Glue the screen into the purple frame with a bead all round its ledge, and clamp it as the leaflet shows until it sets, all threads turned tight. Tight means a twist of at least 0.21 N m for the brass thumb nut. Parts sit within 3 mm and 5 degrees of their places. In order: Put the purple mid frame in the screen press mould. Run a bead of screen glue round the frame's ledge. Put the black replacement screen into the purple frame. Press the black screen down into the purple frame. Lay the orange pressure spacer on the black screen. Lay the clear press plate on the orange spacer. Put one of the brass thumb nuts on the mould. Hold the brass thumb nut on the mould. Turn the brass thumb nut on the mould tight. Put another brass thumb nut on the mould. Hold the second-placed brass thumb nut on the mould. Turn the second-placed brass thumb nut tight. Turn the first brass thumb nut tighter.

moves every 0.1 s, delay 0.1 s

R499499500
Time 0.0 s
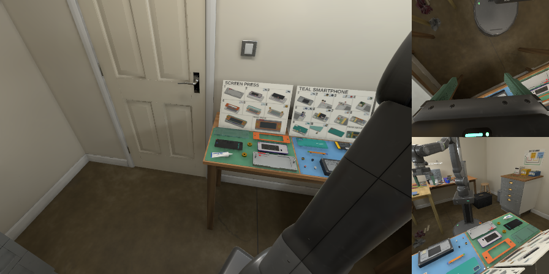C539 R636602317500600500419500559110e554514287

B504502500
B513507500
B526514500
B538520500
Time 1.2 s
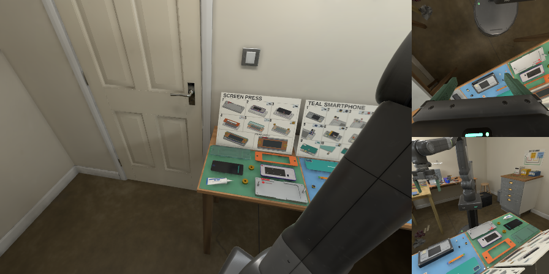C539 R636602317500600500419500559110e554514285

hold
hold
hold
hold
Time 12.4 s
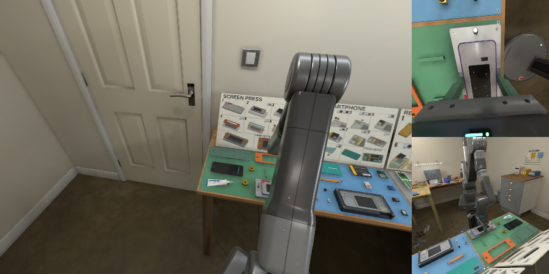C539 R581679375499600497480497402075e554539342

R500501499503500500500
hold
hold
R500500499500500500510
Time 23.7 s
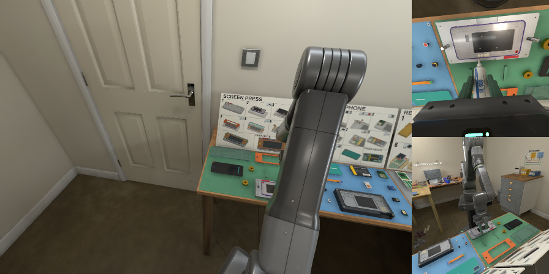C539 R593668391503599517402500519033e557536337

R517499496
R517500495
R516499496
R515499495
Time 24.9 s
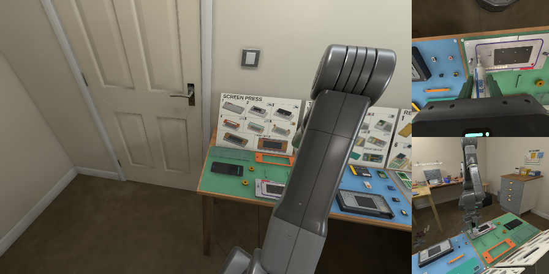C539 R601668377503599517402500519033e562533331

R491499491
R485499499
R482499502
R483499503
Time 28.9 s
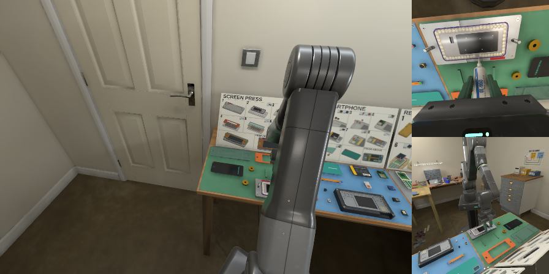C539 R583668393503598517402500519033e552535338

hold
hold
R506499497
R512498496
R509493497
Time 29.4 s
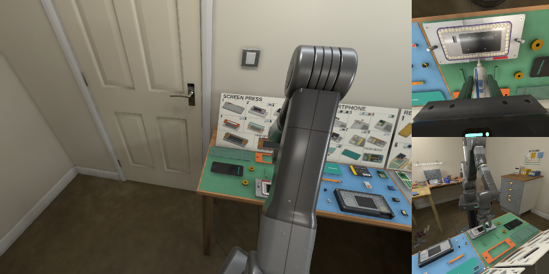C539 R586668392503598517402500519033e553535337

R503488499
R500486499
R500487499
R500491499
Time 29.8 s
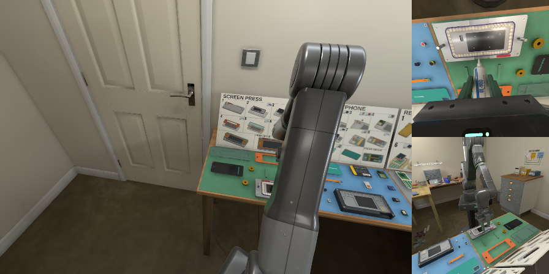C539 R587664392503598517402500519033e553533335

hold
hold
hold
hold
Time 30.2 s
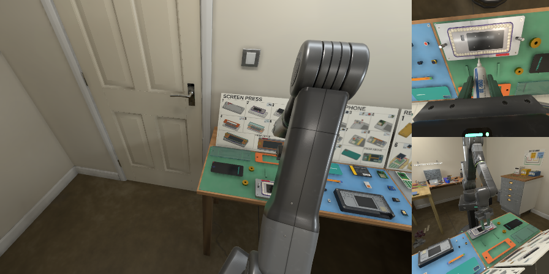C539 R587662392503598517402500519033e552532334

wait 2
R499494500
R496490500499498500500
R486490502495491501500
R474494505490483501500
R462501506485475500500
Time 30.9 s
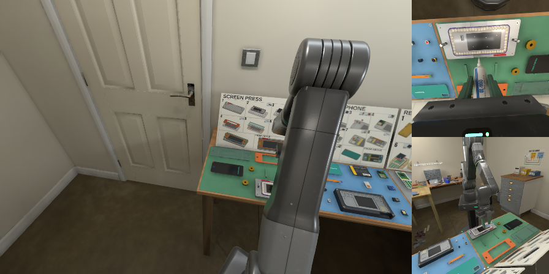C539 R583658393501599512400500509033e549531334

R454505506483471499500
R451507504483469497500
R451507501483469495500
R451507499484470493500
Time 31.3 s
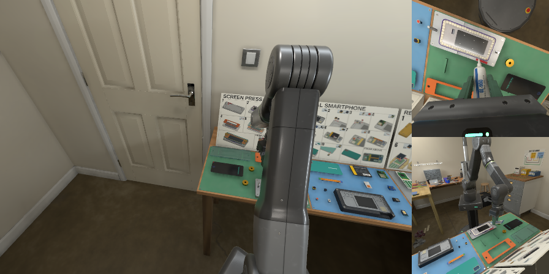C539 R563661395505599487406500465033e537537343

R452507497485470491500
R453508494486470489500
R454508493488470488500
R455508490489470487500
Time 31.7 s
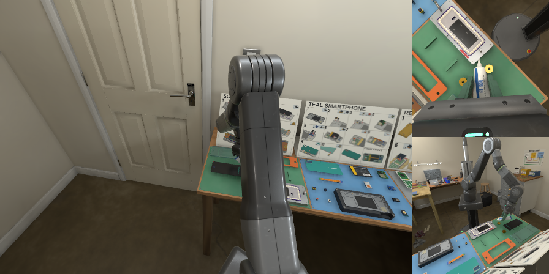C539 R542665394530592473432500427033e517543348

R457508488490469486500
R460509488492470485500
R464509489495473485500
R474512490497479488500
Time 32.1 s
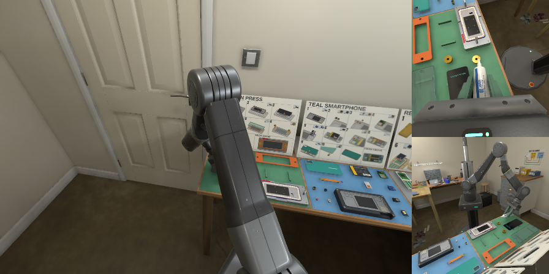C539 R523668390560578482472499404033e496550347

R484515493499486492500
R492518496500492496500
R497520497500496499500
R500517499
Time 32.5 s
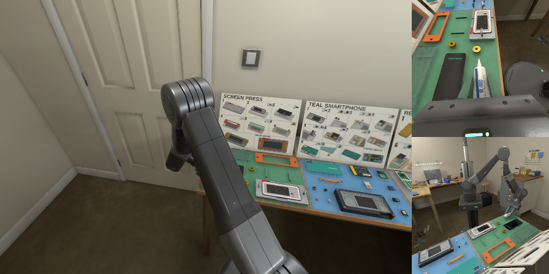C539 R517676388571570493491500400033e487556348

R500513499
R500506499
hold
hold
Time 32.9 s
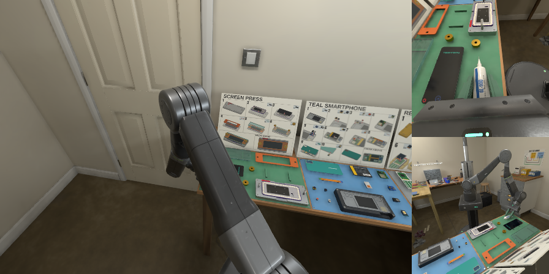C539 R517680387571570494491500400033e486559349

R501500500500500500511
hold
hold
hold
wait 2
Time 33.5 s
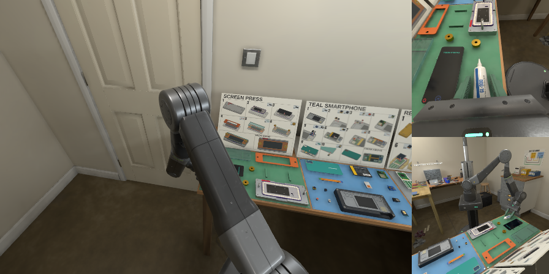C539 R517680388571570494491500400044e486559349

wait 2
R500494499
R500487499
R500476499
R501468501500501502533
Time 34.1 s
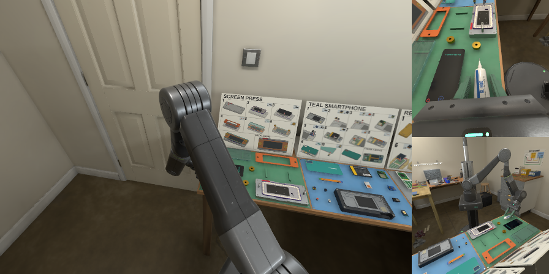C539 R517675387571570494491500400044e488555347

R505470508501502509500
R510477516502503518500
R515490524503504528500
R516500530505505534500
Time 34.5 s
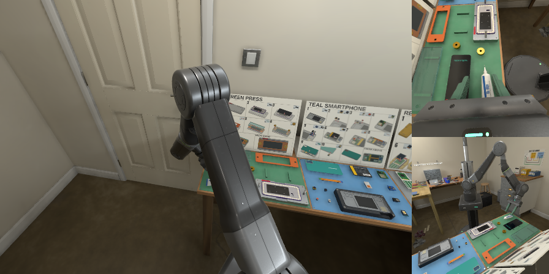C539 R520665394550587493487499401074e502543343

R516503531506505534500
R514501529506505531500
R511500522505504523500
R507499514503502515500
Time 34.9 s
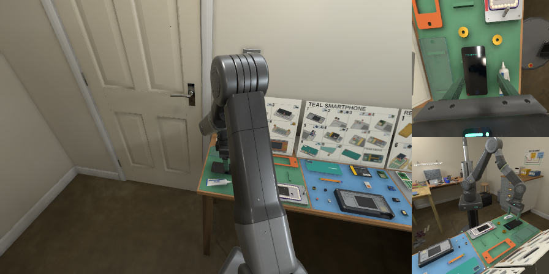C539 R526667407507600499480500402077e518540345

R502499505502500507500
R500499500501500502500
hold
hold
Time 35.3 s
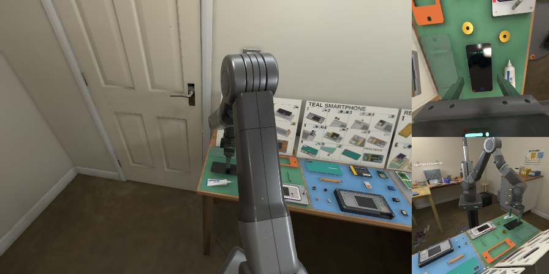C539 R527666408500600500480500402077e521540345

hold
hold
R501500498
hold
R501499498
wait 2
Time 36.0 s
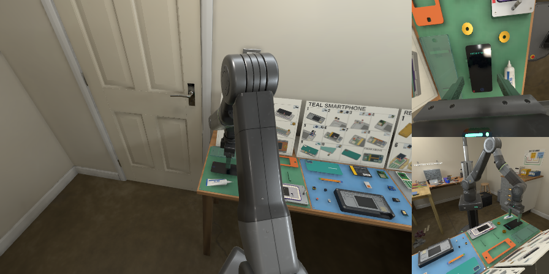C539 R527667408500600500480500402077e521540345

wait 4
R500504499
R499510499
R498517499
R498522499
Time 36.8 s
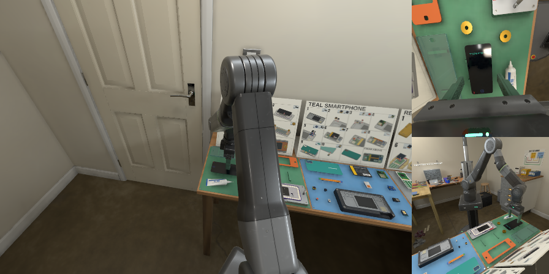C539 R526671408500600500480500402077e520542348

R499522499
R500518499
R500514499500500500500
R500510499
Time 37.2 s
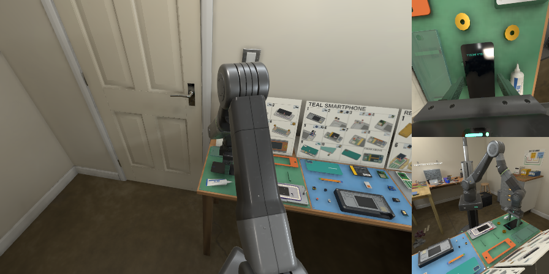C539 R526680408500600500480500402077e519547353

R500505499
hold
hold
R500499499500500500483
hold
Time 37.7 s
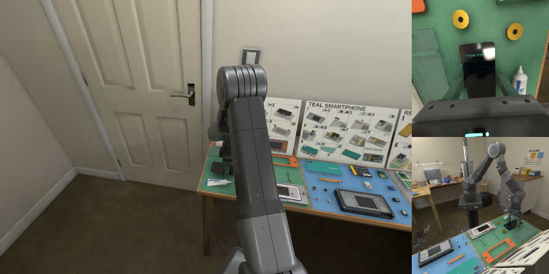C539 R526681408500600500480500402077e519548353

hold
hold
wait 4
R500493499
R501486499
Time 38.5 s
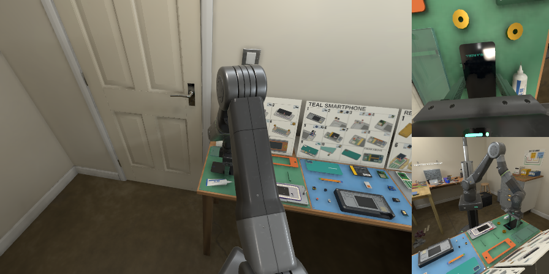C539 R526681408500600499480500402071e519548353

R502477498
R506472495
R516476489
R527486483
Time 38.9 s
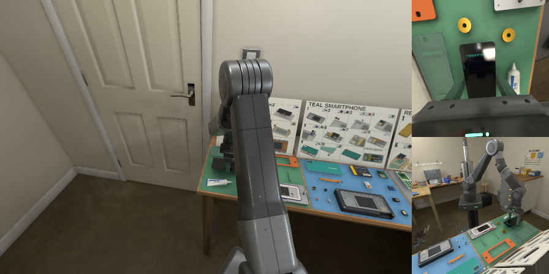C539 R528671407500600500480500402071e522541347

R537494478
R543498474
R545499472
R545500472
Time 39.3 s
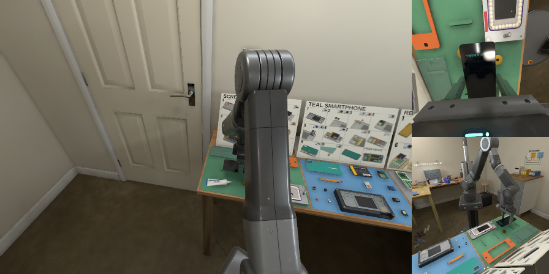C539 R545669397500600500480500402071e532536342

R545500472
R545500472500499500500
R545499472
R543499472
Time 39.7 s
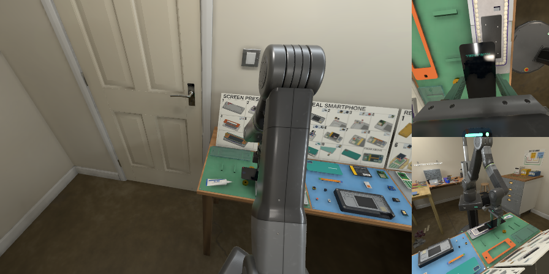C539 R565670386499600500480500402071e544534338

R539499475
R533500479
R523500485
R513499491
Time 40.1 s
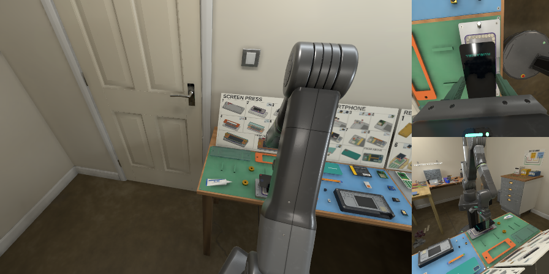C539 R579670377499600500480500402071e551533336

R506499496
R502499498
hold
hold
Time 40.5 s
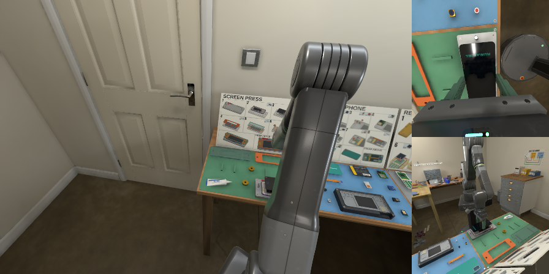C539 R583670374500600500481500402071e553533335

hold
hold
R499499500
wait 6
R499503499499500498500
R498507498498500497500
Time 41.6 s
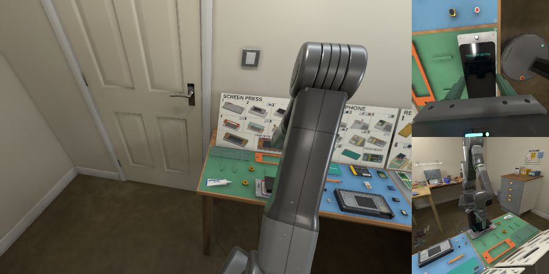C539 R583670375500600500480500402071e553533335

R497511498497500496500
R498513498496500495500
R498512499
R499508499499500498500
